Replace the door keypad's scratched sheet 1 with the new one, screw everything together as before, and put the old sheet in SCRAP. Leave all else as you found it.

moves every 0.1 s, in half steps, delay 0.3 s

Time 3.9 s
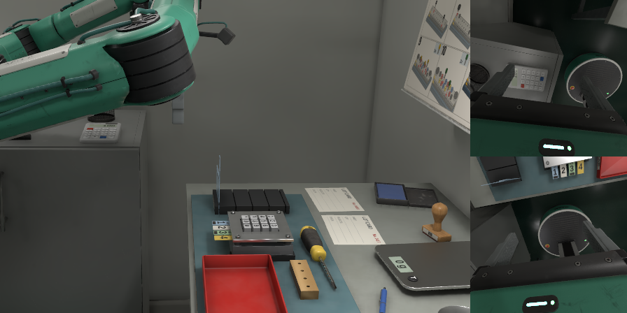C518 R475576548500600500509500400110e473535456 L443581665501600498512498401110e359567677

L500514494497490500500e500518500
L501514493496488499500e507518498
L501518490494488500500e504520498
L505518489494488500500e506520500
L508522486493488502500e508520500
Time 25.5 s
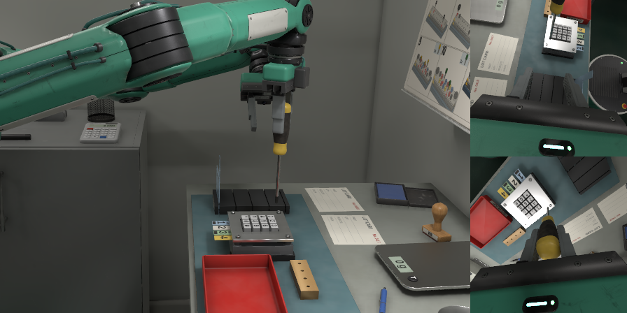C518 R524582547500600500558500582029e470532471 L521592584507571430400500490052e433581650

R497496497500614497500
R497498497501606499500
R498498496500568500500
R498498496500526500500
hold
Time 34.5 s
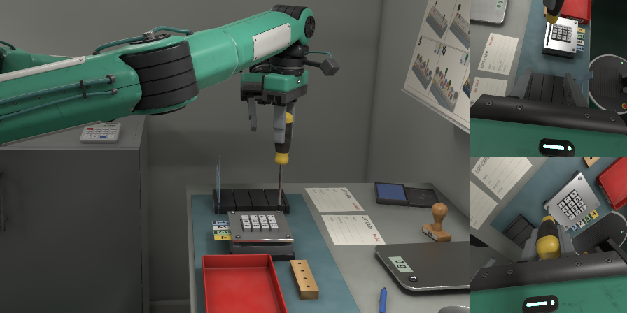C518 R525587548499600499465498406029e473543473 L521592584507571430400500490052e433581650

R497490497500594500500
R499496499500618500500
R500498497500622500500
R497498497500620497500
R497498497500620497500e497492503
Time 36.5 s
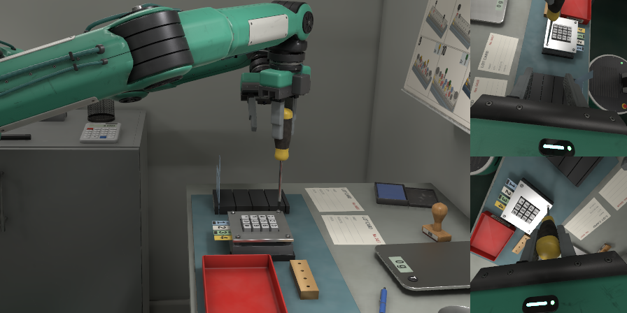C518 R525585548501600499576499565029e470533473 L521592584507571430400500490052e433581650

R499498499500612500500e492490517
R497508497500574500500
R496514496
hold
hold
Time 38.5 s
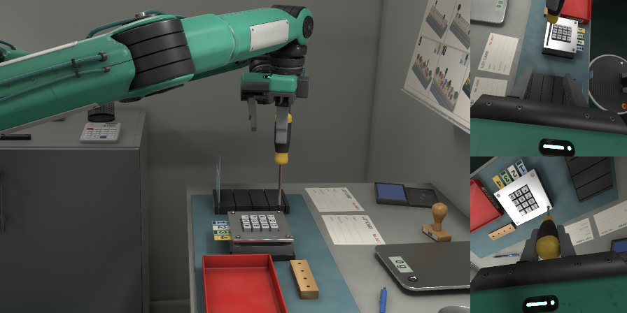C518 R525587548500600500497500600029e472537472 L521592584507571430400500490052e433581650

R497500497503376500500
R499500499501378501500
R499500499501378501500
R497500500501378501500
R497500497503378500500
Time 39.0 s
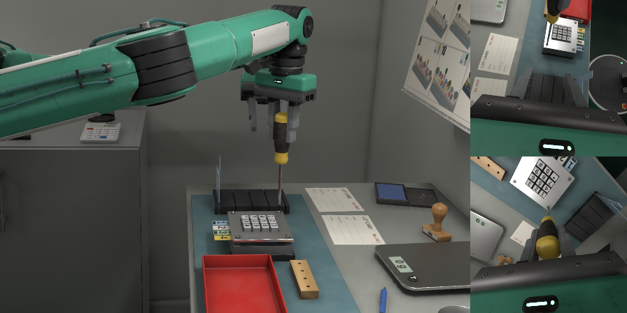C518 R525587548500600500415500552029e472539472 L521592584507571430400500490052e433581650

R497500497501378501500
R499500499503378503500
R499500499501378501500
R497500500501376501500e499506507
R496498499501386501500
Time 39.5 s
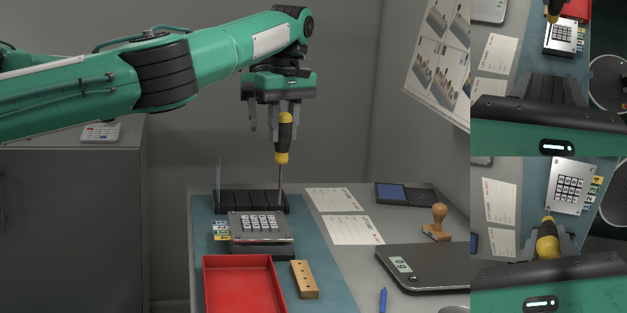C518 R525587548500600499415500448029e473542472 L521592584507571430400500490052e433581650

R496490499501426501500
R499484499501480501500
R499484499501544501500
R497492497501594499500
R497496497500618497500
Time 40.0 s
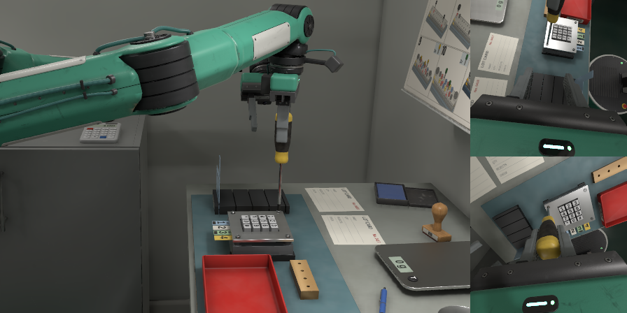C518 R525586548500600499486499401029e473543472 L521592584507571430400500490052e433581650

R497496497499622499500
R497496497500622500500
R497496497501620499500
R498498496501620499500
R497498497500622500500
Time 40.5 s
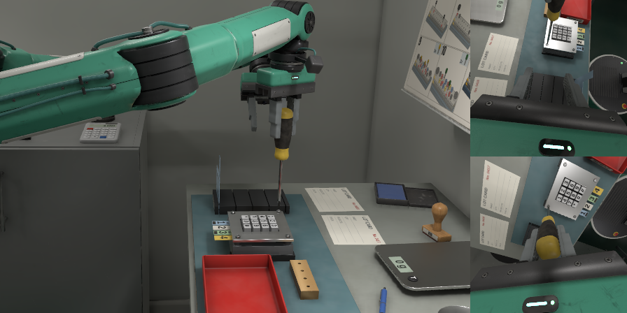C518 R525585549499600500414499448029e473541472 L521592584507571430400500490052e433581650

R499498499499622499500
R499498499499622499500e493488510
R497498497500622497500
R497496497501622499500
R497496497500622500500
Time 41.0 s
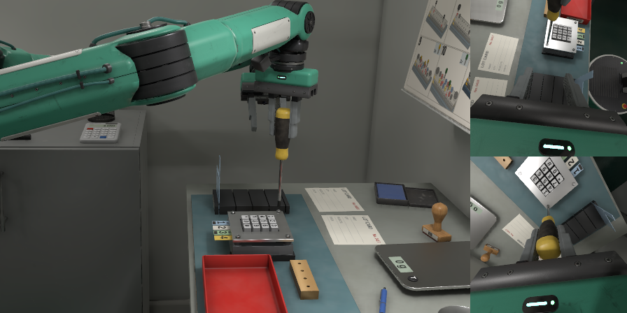C518 R525585549500600500421500562029e472538472 L521592584507571430400500490052e433581650

R498498496500622500500
R499498499499622499500
R497496497500622497500
R496496499501622499500
R497498497500622500500
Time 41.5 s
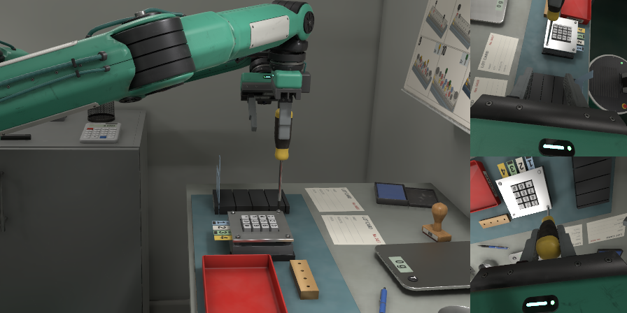C518 R526585548501600500520500598029e471535472 L521592584507571430400500490052e433581650

R498498496500622500500
R497496497499622499500
R497496497499622499500e492490514
R497500497500612500500
R497506497501572499500
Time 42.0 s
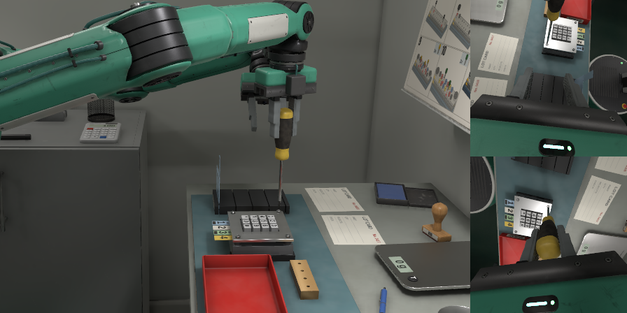C518 R525585548501600499596499526029e470532473 L521592584507571430400500490052e433581650

R497514497501528499500
R497510497
hold
R499500499500500500500
hold
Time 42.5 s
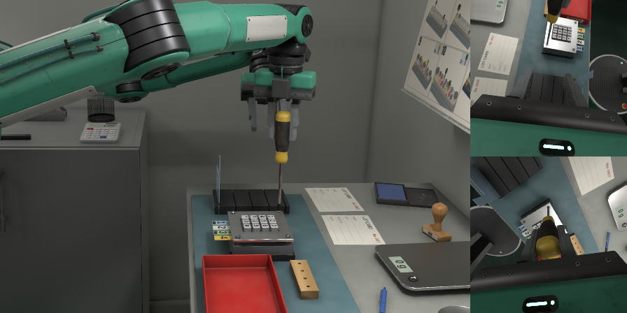C518 R525587548501600499596499473029e469531474 L521592584507571430400500490052e433581650

hold
R497500497501452501500
R497500497501402501500
R497500497501380501500
R497500497501378501500
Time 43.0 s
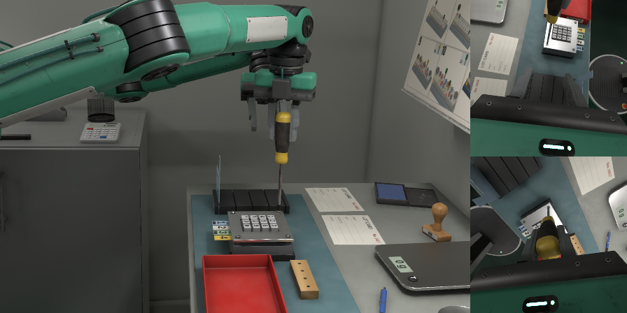C518 R525587549501600499599499485029e469531474 L521592584507571430400500490052e433581650

R499500499501378501500
R499500499501378501500
R499500499501378501500
R497500497500378500500
R497500497503378500500
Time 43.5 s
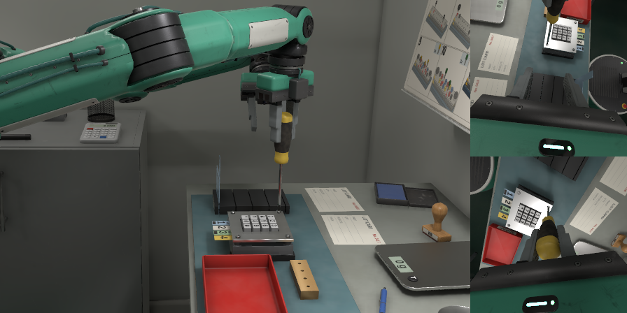C518 R525587548500600499559500581029e471535473 L521592584507571430400500490052e433581650

R497500497501378501500e503512503
R499500499501378501500
R497500500501378501500
R499500499501378501500
R499500499503378500500
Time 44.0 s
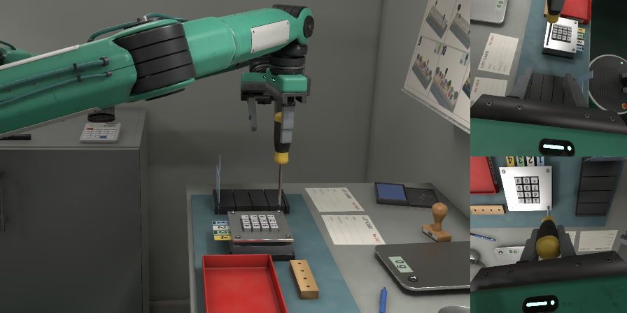C518 R525587548500600500454500589029e472538472 L521592584507571430400500490052e433581650

R497500497503378500500
R497500500503378500500
R499500499501378501500
R499500499501378501500
R499500499501378501500
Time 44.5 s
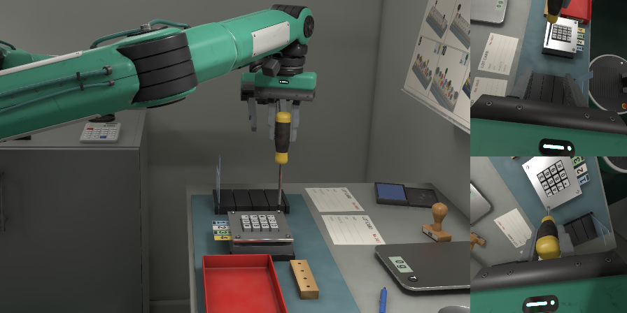C518 R525587548500600499400500500029e473540472 L521592584507571430400500490052e433581650

R499500499501378501500
R499500499501378501500
R496498499501386501500
R496490499501426501500
R496484499503478500500
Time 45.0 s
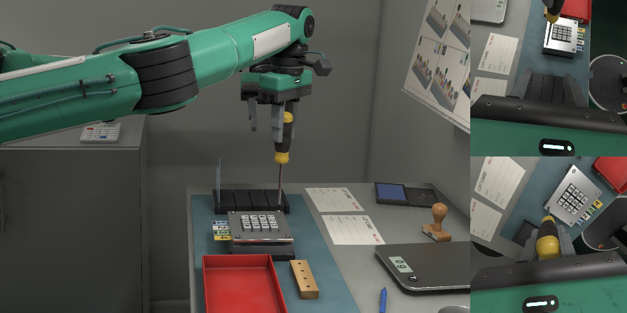C518 R525587548500600499455499411029e473543472 L521592584507571430400500490052e433581650

R497484497503544500500
R497490497500594500500
R499496499500618500500e495490511
R499498499499622499500
R498496496500622497500
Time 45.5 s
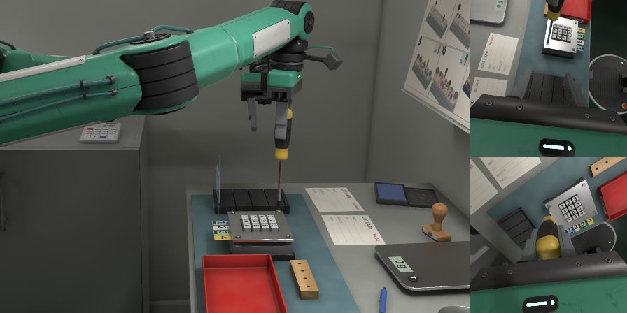C518 R525585548500600500454500411029e473542472 L521592584507571430400500490052e433581650

R497496497501622499500
R497498497501622499500
R497498497500622500500
R497498497499620499500
R497498497499622499500
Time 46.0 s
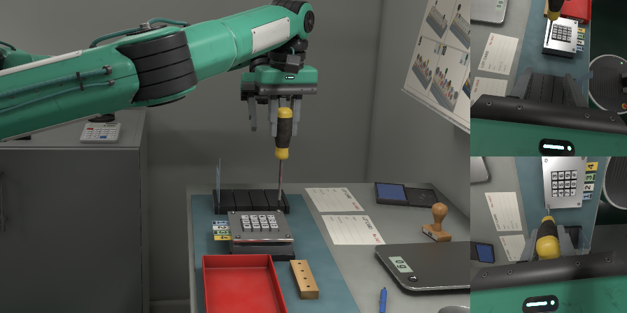C518 R525585548500600500401500490029e472539472 L521592584507571430400500490052e433581650

R499496499501622499500
R499496499501622499500
R497498497500622500500
R497498497499622499500
R497498497499622499500e495488511
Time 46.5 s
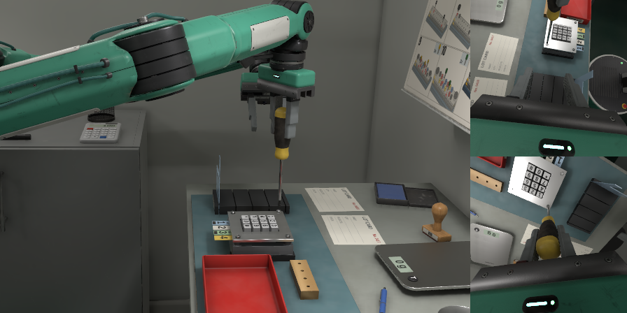C518 R525585549500600500455500589029e472537472 L521592584507571430400500490052e433581650

R497496497501620499500
R497496497501620499500
R498498496500622500500
R499498499500624500500
R497498497499622499500
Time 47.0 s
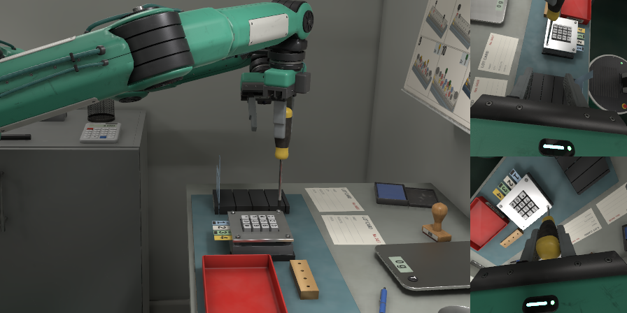C518 R525585548501600500559499581029e470533472 L521592584507571430400500490052e433581650

R497498497499622499500
R497498497500614500500
R497506497501572499500
R497514497500528500500
R497510497
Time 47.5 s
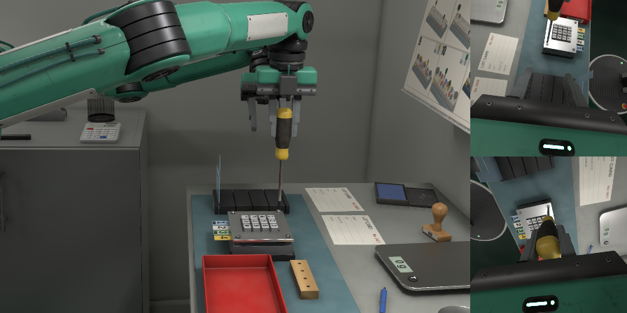C518 R525585549501600499600499494029e469531474 L521592584507571430400500490052e433581650

hold
R497500497
hold
R497500497501492501500
R497500497501452501500
R497500497501406501500
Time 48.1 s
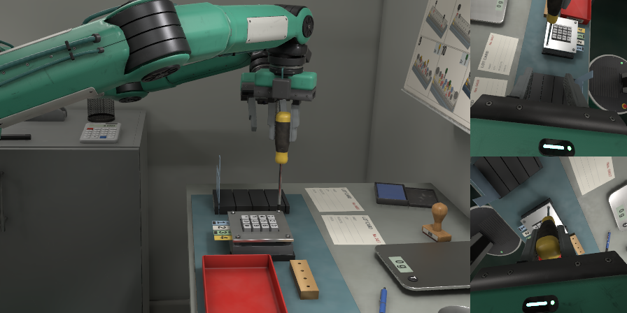C518 R525587548500600499596499473029e469531474 L521592584507571430400500490052e433581650

R497500497501382501500
R497500497501378501500
R499500499500378500500
R499500499500378500500e503514506
R499500499501378501500
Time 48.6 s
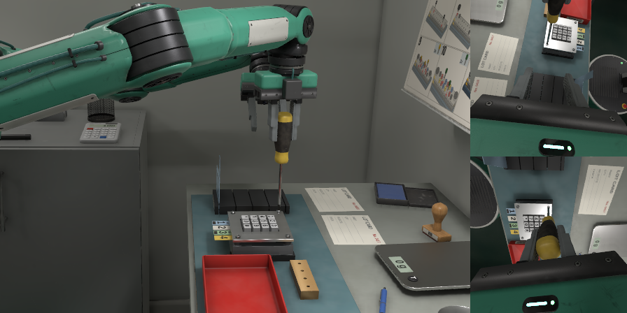C518 R525587548500600500588500548029e471534473 L521592584507571430400500490052e433581650

R499500499501378501500
R499500499501378501500
R497500497503378500500
R497500497503378500500
R499500499501378501500
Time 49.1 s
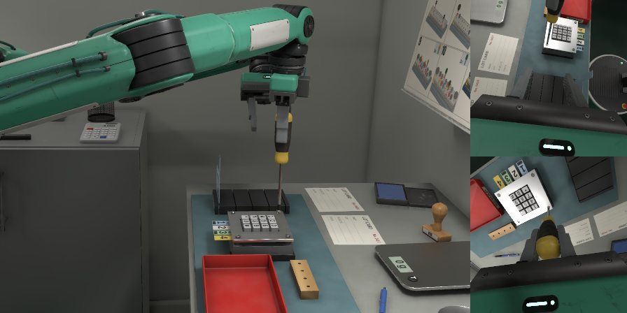C518 R525587548500600499508501600029e471536473 L521592584507571430400500490052e433581650

R499500499501378501500
R497500500501378501500
R497500497503380500500
R499500499503378500500
R499500499501378501500
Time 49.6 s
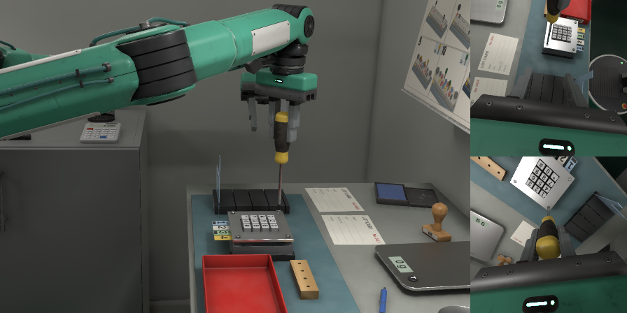C518 R525587548500600499409500542029e472540472 L521592584507571430400500490052e433581650

R497500500501378501500
R497500500501378501500
R499500499501378501500
R499500499503378503500
R499498499503386503500
